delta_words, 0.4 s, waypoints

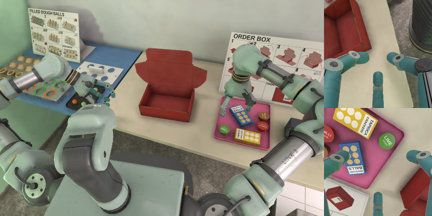R 235 646 543, 0 100 -1, -94 0 34, 101, tips 0 -59 147, 51 29 147, -50 29 147. L -283 620 596, 66 75 -7, -16 5 -99, 34, tips 0 25 147, 22 -12 146, -22 -12 146. Base. Camera 1593, -6 76 65, 100 8 0

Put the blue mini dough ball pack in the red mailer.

R right 54 down 24 away 41 ccw 35 open 1t500499500i501501500m500500500 L right 0 open 1t500500500i501500500m499500500 B500500500
